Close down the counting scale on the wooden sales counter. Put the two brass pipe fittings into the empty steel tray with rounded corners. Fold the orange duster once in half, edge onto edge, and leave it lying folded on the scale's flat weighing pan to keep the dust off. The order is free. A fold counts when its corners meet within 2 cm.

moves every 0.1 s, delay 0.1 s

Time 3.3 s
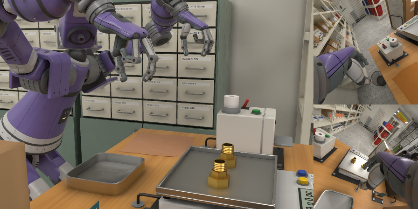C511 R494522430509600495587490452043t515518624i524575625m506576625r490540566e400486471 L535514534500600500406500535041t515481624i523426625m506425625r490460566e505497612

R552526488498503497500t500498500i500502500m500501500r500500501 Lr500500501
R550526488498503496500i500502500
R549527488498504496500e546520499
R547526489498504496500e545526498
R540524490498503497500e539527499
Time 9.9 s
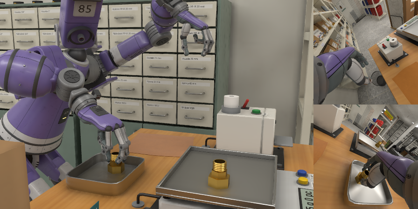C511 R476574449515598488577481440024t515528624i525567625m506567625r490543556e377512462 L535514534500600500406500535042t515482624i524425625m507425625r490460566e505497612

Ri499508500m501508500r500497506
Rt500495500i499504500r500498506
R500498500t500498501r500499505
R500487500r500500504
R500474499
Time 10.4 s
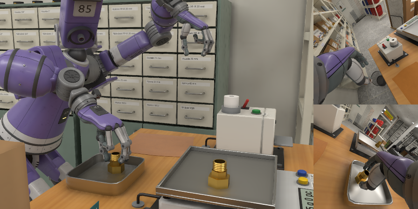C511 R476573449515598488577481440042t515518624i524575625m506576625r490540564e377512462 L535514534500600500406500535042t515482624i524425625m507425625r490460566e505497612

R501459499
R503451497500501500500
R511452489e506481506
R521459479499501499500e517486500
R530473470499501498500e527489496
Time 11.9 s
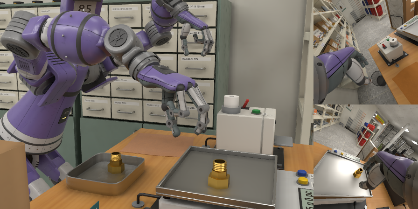C511 R519544407522596481571471436042t515518625i524575625m507576625r490540566e421500465 L535514534500600500406500535042t515482624i524425625m507425625r490460566e505497612

R519499477497501498500
R510500488
hold
hold
hold
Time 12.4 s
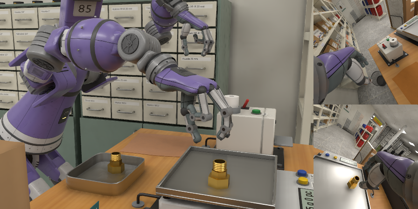C511 R527544399524595478570468436042t515518625i524575625m507576625r490540566e436508466 L535514534500600500406500535042t515482624i524425625m507425625r490460566e505497612

hold
R506510496501500501500
R512520493502500503500
R513527494503500503500
R511528495502500502500
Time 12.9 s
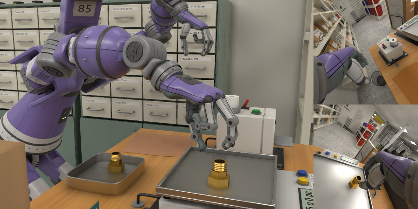C511 R530549398522596480571471436042t515518625i524575625m507576625r490540566e441513467 L535514534500600500406500535042t515482624i524425625m507425625r490460566e505497612

R505525497501500501500
R502521499
R500511499
R500505500
hold
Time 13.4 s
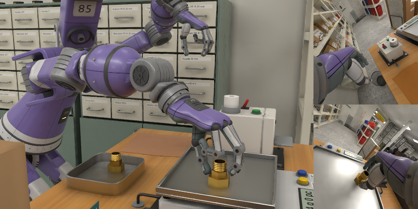C511 R532559397521596482571473435042t515518625i524575625m507576625r490540566e448522469 L535514534500600500406500535042t515482624i524425625m507425625r490460566e505497612

Ri500498501m500498501
Ri500493501m500492501
Ri500489500m500489500
Rt500501500m500491500
Rt501510499i500497499m500498499
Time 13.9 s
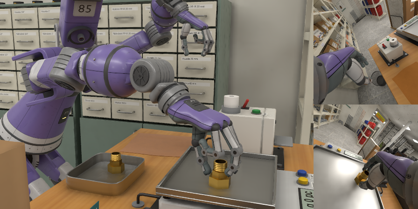C511 R532559397521596482571472435034t515518625i524567626m507567625r490540566e448522469 L535514534500600500406500535042t515482624i524425625m507425625r490460566e505497612

Rt500503500i500498500m500498500
Ri500498500
Rt500506499i499495499m500495499r500500499
R500498500t501508498r500501498
R499492500t501511498i499493498m500494498r500500497
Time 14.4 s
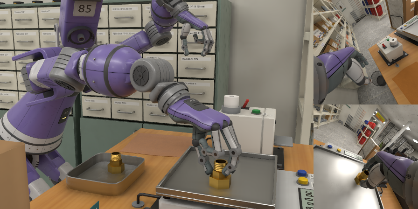C511 R532559397521596482571472435024t515524624i524564625m507563625r490540565e448522469 L535514534500600500406500535042t515482624i524425625m507425625r490460566e505497612

R497484502t501509498m499495499r500500497
R492477505t501510498i500493499m499495499r500500497
R488474507t501511498i499493499m500495499
R487478507t501513497i499492498m500495498r500501498
R490485506t501515496i498490497m500494498r500501498
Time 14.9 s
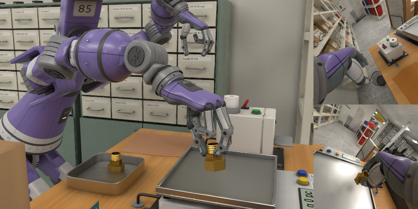C511 R528549399521596481571472435019t515527624i524562626m506559625r490541561e442514467 L535513534500600500406500535042t515482624i524425625m507425625r490460566e505497612

R495492503t501517496i498489497m500493498
Rt502518495m500492497r500501498
Rt503519495i498489497
Rt503520494i498488496m499492496
R498499502t503518495i499489496m499493497r500500498
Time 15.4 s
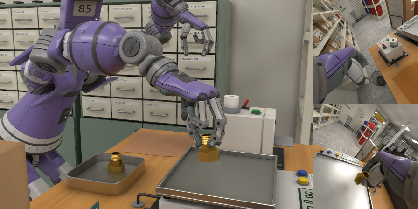C511 R526547400521596482571472435018t514527624i523561626m507559625r490542558e437510466 L535514534500600500406500535042t515482624i524425625m507425625r490460566e505497612

R489499507t502516496i499490497r500501498
R477499513t502514496i499491497m500495498
R465500521500499500500t502513496i498492497
R456501527t502512497m500497498e440476495
R452502530t502511498i498493498m500497499e437484497
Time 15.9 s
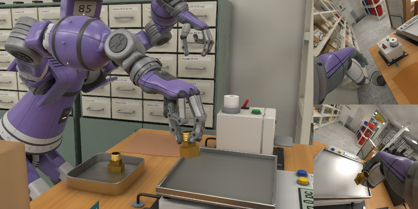C511 R515547406521596481572472436018t514527624i524561626m506558625r490543556e424503464 L535514534500600500406500535042t515482624i524425625m507425625r490460566e505497612

R450502531501499500500t503514497m500496499e437494498
R450502531t503516496i498491497m500495498e437507497
R452501529501499501500t502515496e440520497
R457501526t502512497i499491497m500496498e447532496
R463501524500499501500t502511497i499492497e457525501
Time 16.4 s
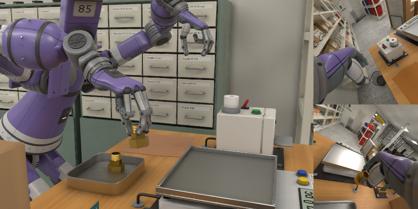C511 R490547421522596482572471437018t515527624i524561626m506558625r490543556e391503462 L535514534500600500406500535042t515482624i524425625m507425625r490460566e505497612

R465504523500499501500m500497499e463503511
R462512523500499502500i498493498e463487519
R464522520t502513497i498492498
R475535512501500501500t502514496m500496498
R488543505i499491497
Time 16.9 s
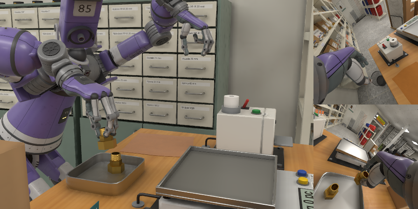C511 R471556433522596482573471438018t515527624i524561626m506558625r490543556e369506468 L535513535500600500406500535042t515482624i524425625m507425625r490460566e505497612

R497545501t502513497
R499538500
R499528500
R500516500t501508498i499495498m500498499
R501507500t500502500i500499500m500499500
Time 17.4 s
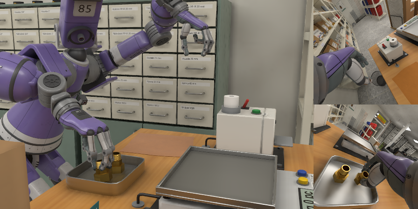C511 R470573433522596482573472438018t515527624i524561626m506558625r490543556e370512465 L535514534500600500406500535042t515482624i524425625m507425625r490460566e505497612

R500505500t500499500i500501500m500500499
R499503500t501497500m500500499
Rt501496500i499501499m500501499
Rt500495501i499501500m500501500
Rt500490501i500509499m500510500r500499503
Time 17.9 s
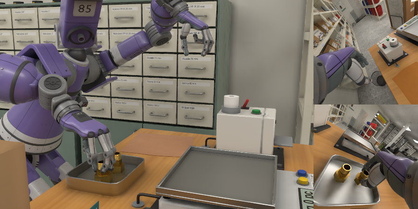C511 R470574434521596482573472438021t515527623i524564626m507561625r490543556e370513465 L535514535500600500406500535042t515482624i524425625m507425625r490460566e505497612

Rt500484501i500514499m500517500r500499505
Rt501483500i500510499m500514500r500499505
Rt500490500i499504500m500506500r500499505
Rt500502500r500499504
Rt500507500r500498504
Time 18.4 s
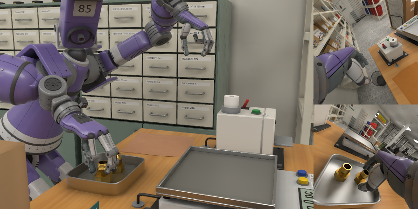C511 R470574434521596482573473438050t515511624i524576625m507577625r490542563e370513465 L535514534500600500406500535042t515482624i524425625m507425625r490460566e505497612

Rm500499500
hold
hold
hold
R500489500 L496510498t500504500i500496500m500495500
R500476500t500496500i500504500m500504500 L492521496t500509500i500491500m500491500
